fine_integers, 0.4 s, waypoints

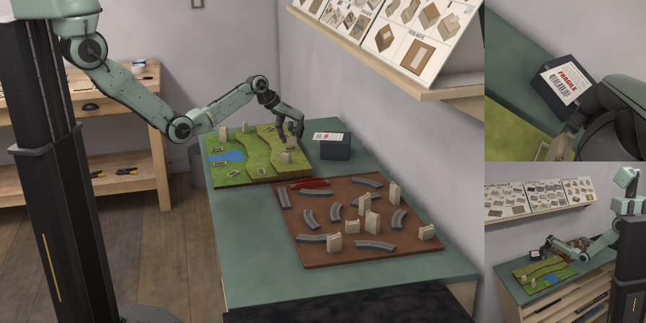R 585 503 94, 1 0 -100, 93 36 1, 20, tips 20 29 148, 20 81 150, 8 54 76, -14 51 67. Base. Camera 983 -1353 876, -28 86 -42, 96 28 -6
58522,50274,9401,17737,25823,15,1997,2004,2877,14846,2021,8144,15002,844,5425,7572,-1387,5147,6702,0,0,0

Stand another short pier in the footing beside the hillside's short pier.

58223,50457,8579,17675,25909,56,502,2144,4266,14548,2204,6842,14700,846,5433,7572,-1384,5088,6769,-1,-1,0
